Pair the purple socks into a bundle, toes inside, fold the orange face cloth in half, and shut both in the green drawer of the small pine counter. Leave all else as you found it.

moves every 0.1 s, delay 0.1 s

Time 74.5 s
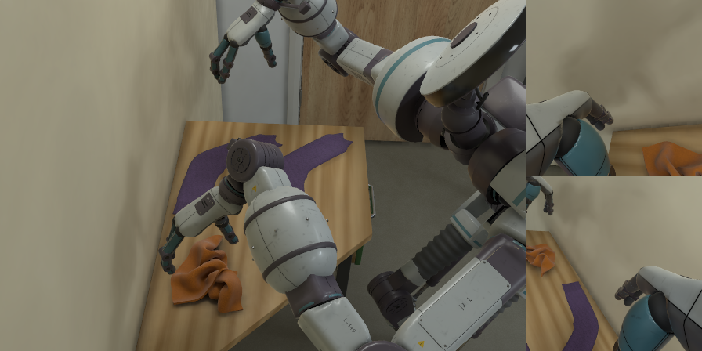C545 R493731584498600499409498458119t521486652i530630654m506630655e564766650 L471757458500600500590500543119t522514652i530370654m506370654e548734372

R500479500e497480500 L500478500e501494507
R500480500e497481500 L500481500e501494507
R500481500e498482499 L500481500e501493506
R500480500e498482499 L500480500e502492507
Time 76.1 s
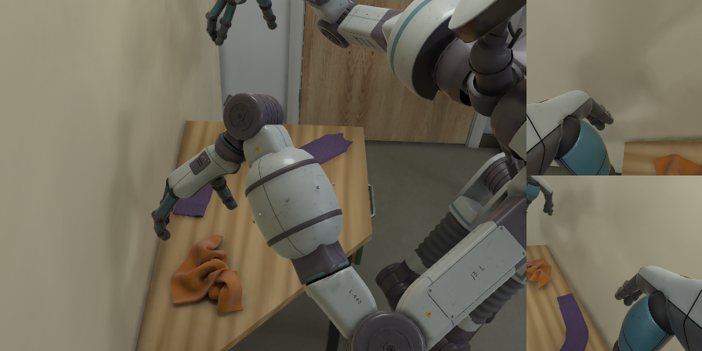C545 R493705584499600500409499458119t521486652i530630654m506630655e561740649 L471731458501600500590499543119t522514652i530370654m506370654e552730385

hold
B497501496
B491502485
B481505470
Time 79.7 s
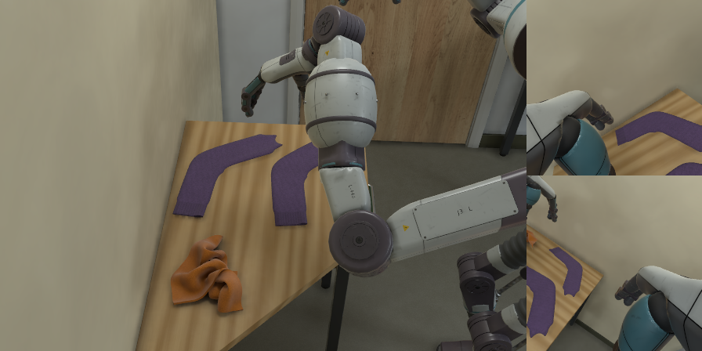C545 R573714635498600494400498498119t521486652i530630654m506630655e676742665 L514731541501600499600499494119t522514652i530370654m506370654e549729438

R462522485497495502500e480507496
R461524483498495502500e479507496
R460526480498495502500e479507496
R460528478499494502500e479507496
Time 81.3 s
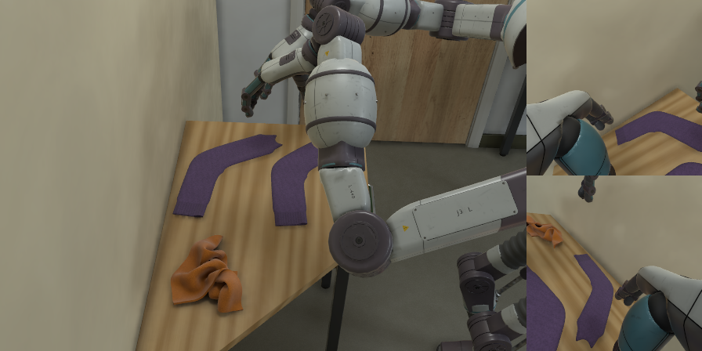C545 R520760601498600494405496468119t521486652i530630654m506630655e642746660 L514731541501600499600499494119t522514652i530370654m506370654e549730438

R489522485502497501500e491498498
R491519487502497502500e493499499
R493516490502497502500e494498499
R495513492501497501500e495499500
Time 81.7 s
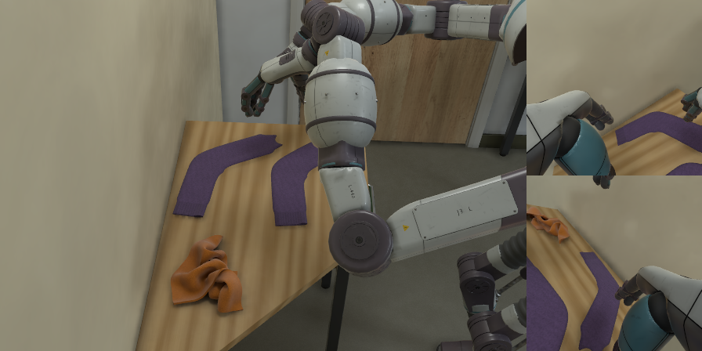C545 R515770594497600498408497462119t521486652i530630654m506630655e637745659 L514731541501600499600499494119t522514652i530370654m506370654e549729438

R496509494e496499499
R498506496500499500500e498499500
hold
hold
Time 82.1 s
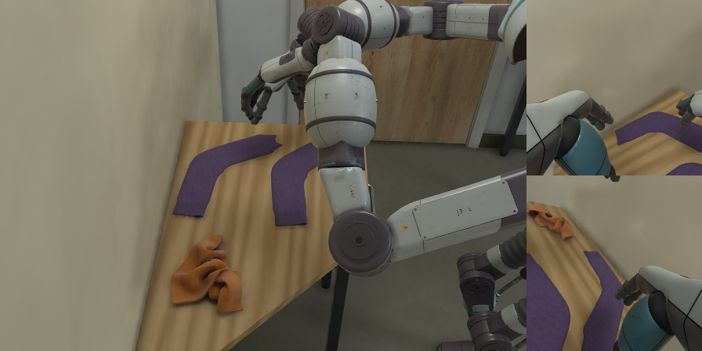C545 R513774592497600498409497460119t521486652i530630654m506630655e635744659 L514731541501600499600499494119t522514652i530370654m506370654e549729438

R500500500
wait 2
R499502500t500503501i500497501m500496500 L493507499500505500500t500497501i500503501m500504500e500495488
R496505499t500507501i500493501m500493500 L482518497500512500500t500493501i500507501m500507500e501491472
R494507498t500510501i500490501m500490500 L474526495501517500500t500490501i500510501m500510500e505497467
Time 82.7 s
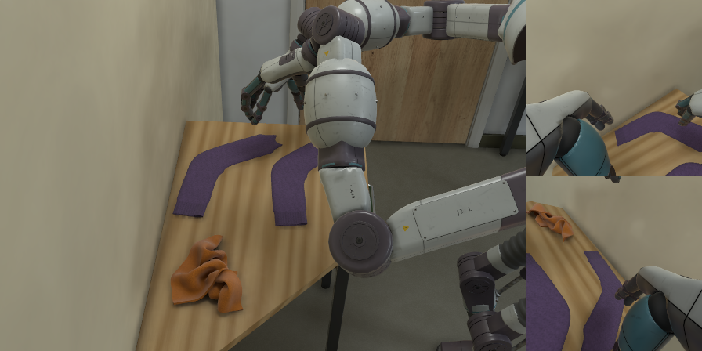C545 R513774592497600498409497460119t521487652i530629654m506629654e635744659 L513732541500600499600499492119t522513652i530371654m506371654e549729437

R494507498501499500500t500511500i500490500m500489500 L471529494501519500500t500489500i500510500m500511500e508507471
R494507499t500510500i500490500m500489500 L471530495502519501500t500490500i500510500m500511500e510511475
R495507499500499500500t500510500i500490500m500489500 L473530496502519501500t500490500i500510500m500511500
R495506499t500510500i500490500m500489500 L473529495502519501500t500490500i500510500m500511500
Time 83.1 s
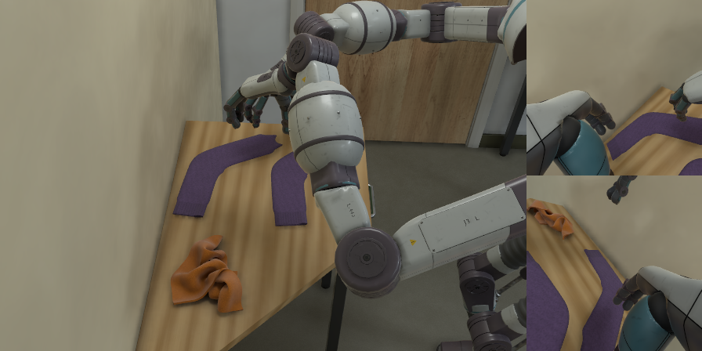C545 R511777591497600499409497459095t522500653i530615655m506616654e634746657 L502743539500600499594499467095t522500653i530384655m506384654e552729426

R495507498t500511500i500490500m500489500 L472529495502520501500t500489500i500510500m500511500
R494507498500499501500t500512500i500489500m500489500 L471529495502520501500t500489500i500511500m500511500
R494507498t500511500i500489500m500489500 L471529495501519501500t500489500i500511500m500511500
R494507499t500510500i500495500m500495500 L472529495501519501500t500490500i500505500m500505500
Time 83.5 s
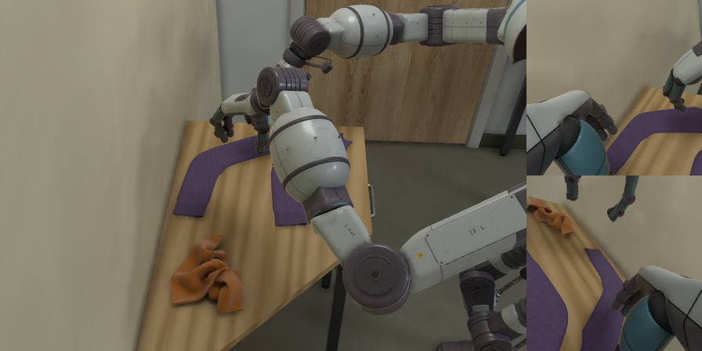C545 R509780591497600499409497458068t522513653i530602655m506602654e632748656 L491755537500600500581500442069t522487653i530398655m506398654e555733420

R495507499t500502500i500496500m500495500 L472529496502519501500t500498500i500504500m500505500
R495506499500499500500t500502500i500497500m500497500 L472529495502519501500t500498500i500503500
R495506499m500499500 L472529495501519501500t500501500i500502500m500501500
R495507499t500511499i500492499m500496499 L472529495501519501500t500492499i500506499m500502499
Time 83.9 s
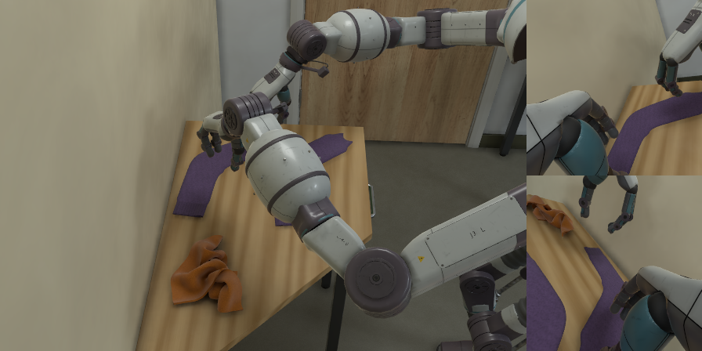C545 R506783590497600499410496457054t522520653i530595655m506594654e631749654 L479767535499600501562501422054t522480653i530405655m506406654e555735420

R496507499t500502500i500499500m500499500 L472529496501519500500t500499500i500501500m500501500
R496506499500499500500t500506499i500496499m500497499 L472529496501518500500t500497500i500502500
R496506499t500496500i500503500m500501500 L473528497501518501500t499502500i500498500
R496509499 L478528497501516501500
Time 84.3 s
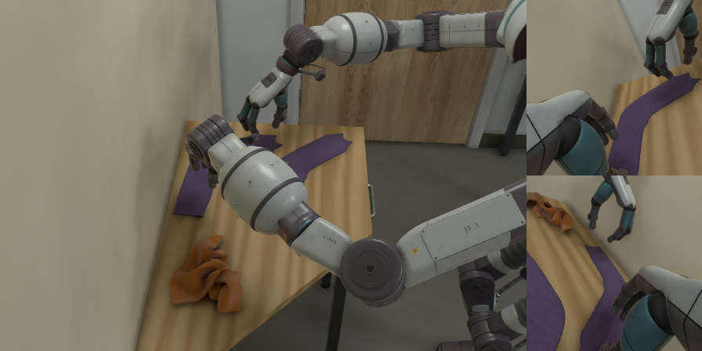C545 R505785590497600499410497456045t521526653i530591655m506592654e630751653 L467779533500600503539502408049t522477653i530408655m506407654e554736428

R496512499 L483526497500513501500t500501500
R496516499 L488525498500508501500
R496520499 L493525499500504501500e499502513
R498524499 L497526499
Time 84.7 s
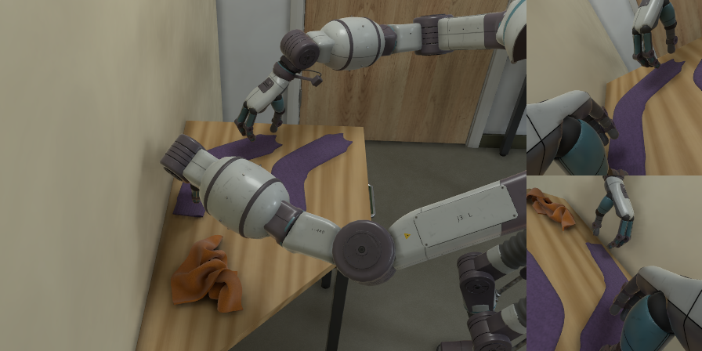C545 R503790589497600499410496456049t521523653i530593654m506593654e629753651 L460790533500600504520504402050t521477653i530407654m506407654e552737439

R499525500 L499524499
R500519500 L500519500
R500509500
hold
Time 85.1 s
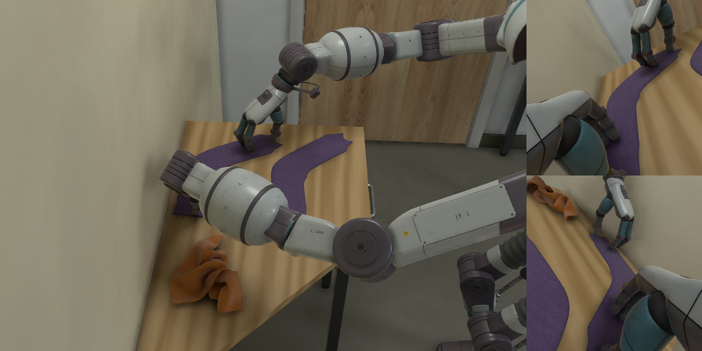C545 R502799589497600498410497456049t521523653i530593654m506593654e630756649 L459800532500600504519504402050t521477653i530407654m506407654e553739442

hold
Rt500500501
L499501500
L499502500
L499504500
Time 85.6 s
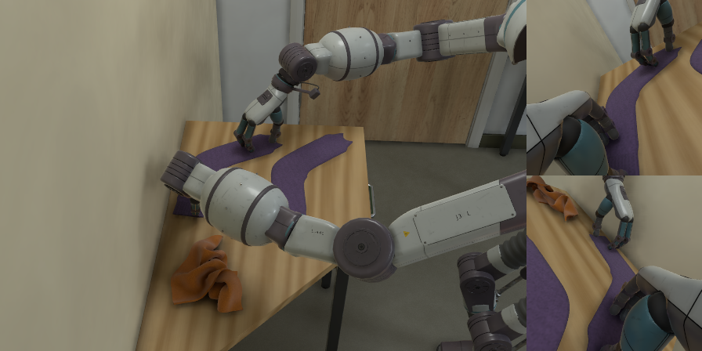C545 R502799589497600499410497456049t521523653i530593654m506593654e629756649 L459800532499600504519504402050t521477653i530407654m506407654e553739442

Rt500499500 L500507500
hold
hold
Lt500500501
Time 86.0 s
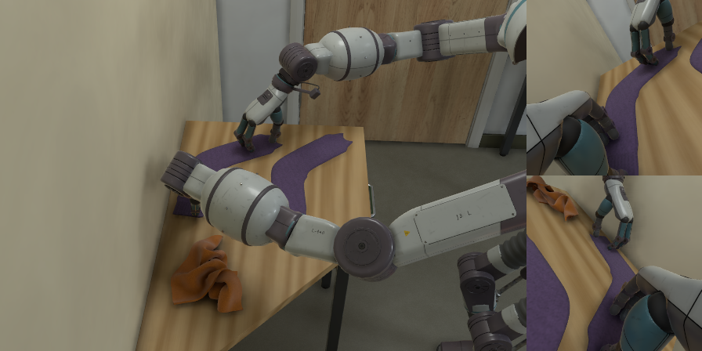C545 R502799589497600499410497456049t521524653i530593654m506593654e629756649 L459800532499600503519503402050t521477653i530407654m506407654e553739443

hold
Rt501501500i500498500m500499500 Lt500499500i500502500m500502500
R499504501t501505500i500496500m500496500 Lt500495500i500505500m500505500
R499505500i500496500 L499505501
R498505500i500496500m500496500 L499505502i500504500m500505500
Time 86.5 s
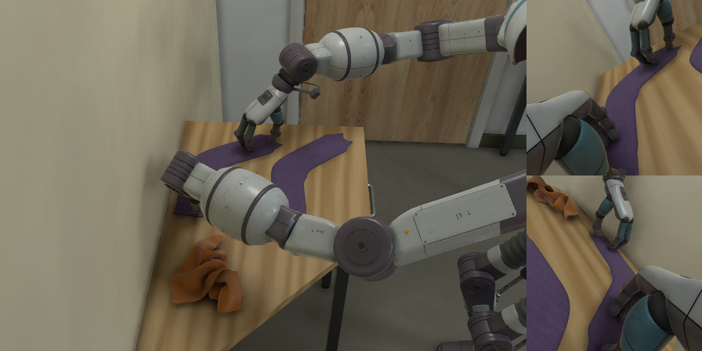C545 R502799589497600499410497456047t521524653i530591654m506592654e629756649 L459800532499600503520503402047t521476653i530409654m506409654e553739443

R497505499t500505500i500496500m500496500 L499505504t500495500i500504500m500505500
R496505499i500496500 L499505504t500495500i500504500m500505500
R496505499t500505500i500496500m500496500 L499505504t500495500i500504500m500505500
R496505499t501505500i500495500m500496501 L499505504t500494500i500504500m500505500
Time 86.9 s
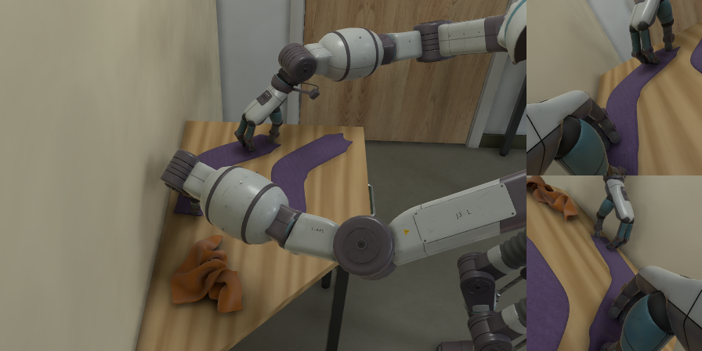C545 R502799589497600499410497456039t521527653i530586654m506587654e629756648 L459800533499600503519503402038t521473653i530414654m506415654e553739444

R496505498t501505500m500496501 L498505504t501494500i500504500m500505500
R496505498t501506500i500495500m500496500 L498505504t501494500i500504500m500505500
Rt501506500i500495500m500495500 L499505504t501494500i500505500m500505500
R497505499t501506500i500495500m500495500 L499505504t500494500i500505500m500505500
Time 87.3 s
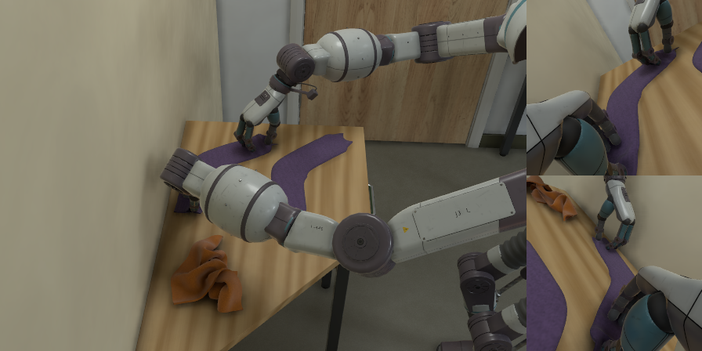C545 R501799588497600499410497456032t521529653i530582654m506582655e627757647 L458800534499600503519503402029t521469654i530419654m506421654e553739445

R497505498t501506500i500495500m500495500 L499505504t500493500i500505500m500505500
R496505498t500506500i500495500m500495500 L499505504t500493499i500505500m500505500
R496505498t500506500i500495500m500495500 L499505504t501493499i500505500m500505500
R496505498t500507500i500495500m500495500 L499505504t501494500i500505500m500505500
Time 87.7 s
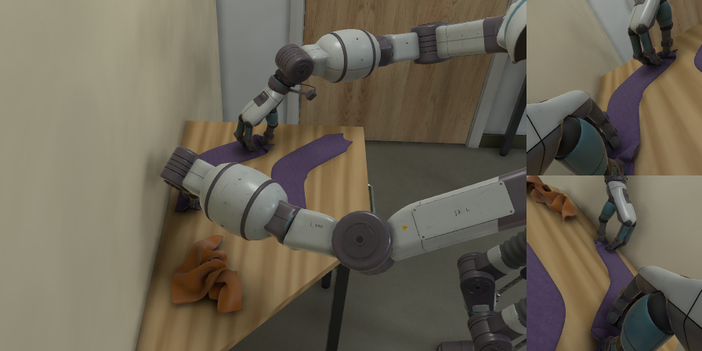C545 R499799588497600499410497456020t521535654i530575655m506575655e627757647 L458800535499600503519503402015t520462654i530425655m506428655e553739446

R497505499t501507500i500495500m500495500 L499505504t501495500i500505500m500505500
R497505499t501508499i500495500m500495500 L499505503t501495500i500505500m500505500
R497505499t501508499i500494500m500495500 L499505503t500494500i500506500m500506500
R496505498t501507500i500494500m500494500 L498505504t500494500i500506500m500506500
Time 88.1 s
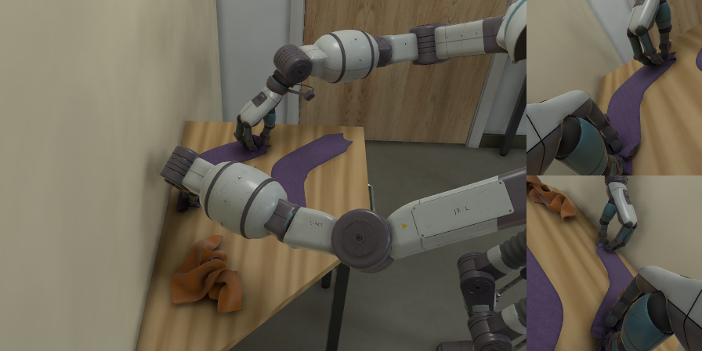C545 R498799587497600499410497456007t521541654i530569655m506569655e626757646 L458800536499600503519503402004t521457654i530431655m506434655e553739447

R496505498t500505500i500494500m500494500 L498505504t500494499i500507499
R497505499t500506500i500495499m500494500 L499505504t501492498i500506498m500503499
R497505499t501510497i500493497m500497498 L499505504t503480494i499513495m500506497
Rt502522492i499486494m500493496 Lt504470489i499519492m501509495
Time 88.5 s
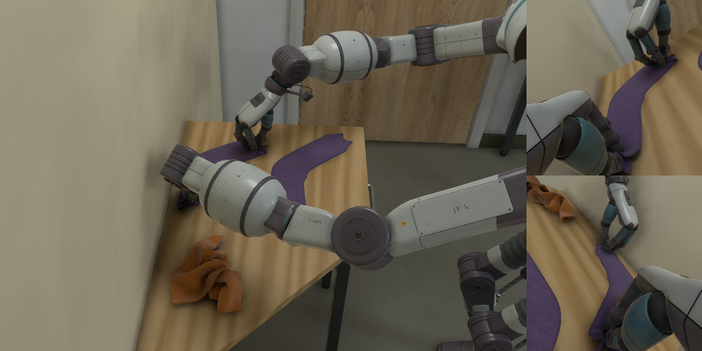C545 R497799587497600499410496456000t521545654i530563655m506563655e625758645 L458800538499600503520504402000t520455654i530435655m506438655e552738449

R499504500t504533487i499481492m501490495 L499504501t504468487i499520491m501510494
R500497500t504532487i499484492 L499497500i498521491
R500489500i500485493 L499489500
R500483500m500491495 L499483500m501506497
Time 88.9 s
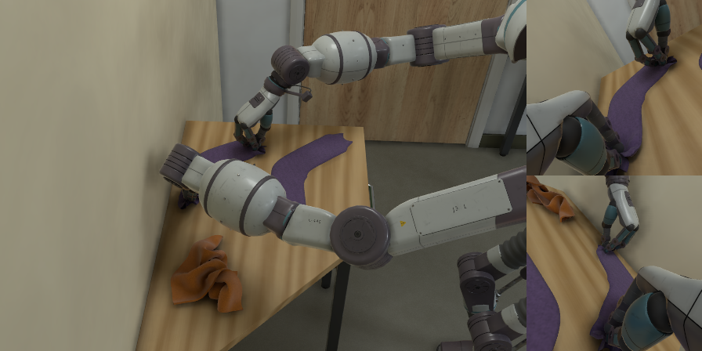C545 R497799586497600499410497456000t520548653i529558653m506561654e624758645 L458800538499600504519504402000t518450653i529435655m506443653e552738449

R500481500t505530488 L501482500
R500482500 L501482500
R500484500 L500484501
R500491500 L500491500i501522491m500507496
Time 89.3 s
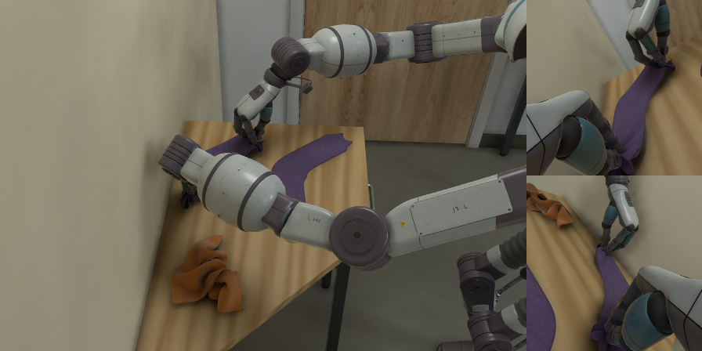C545 R497792586497600499410496456000t519549653i528560654m505561654e623756646 L458793538499600504519504402000t518450653i527435655m507442654e551736447

R500497500 L500498500
hold
hold
hold
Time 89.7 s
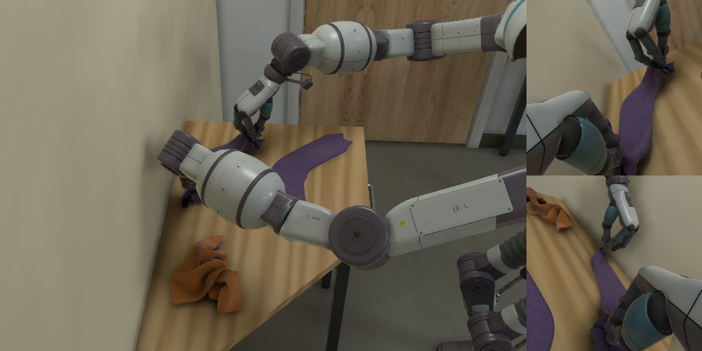C545 R497789586497600499410496456000t519549653i528560654m505561654e623755647 L457790538499600504519504402000t520447652i530440654m506441654e551735446

hold
hold
Lt502501501i499498500m500495501
hold
Lt502497500i499501499m500497500
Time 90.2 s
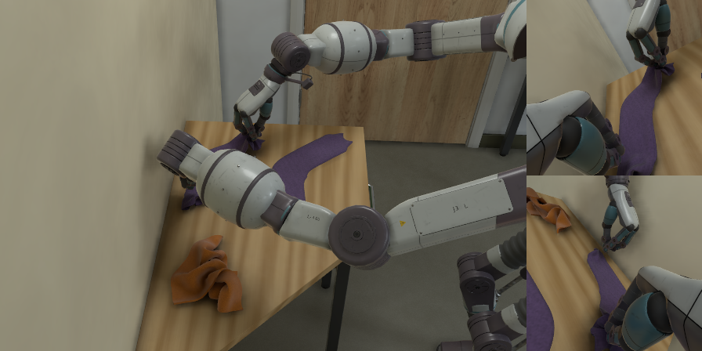C545 R497789586497600499410496456000t519549653i528560654m505561654e623755647 L457790538499600504519504402000t519448652i530438655m506440654e551735447

Lt503491497i499507497m500501499
Lt503495498i500506498m500501499
Lt502499499i500503499m500499500
Lt502502500i500501500
Li500501499
Lt501500500
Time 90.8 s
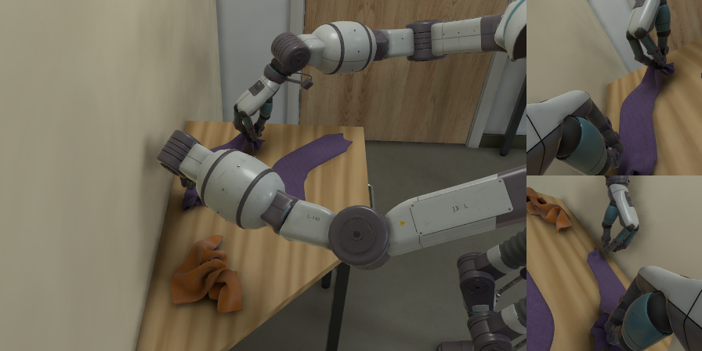C545 R497789586497600499410496456000t519549653i528560654m505561654e623755647 L457790538499600504519504402000t520448652i530435655m505437654e551735447

L501500501500501500500t501505500i501495500m500494501
L503501502500502500500t501519501i501484502m499481502
L504502503500502500500t501528501i501475501m500476501
L504502503500502500500t500527500i499477500m500475500e499498500
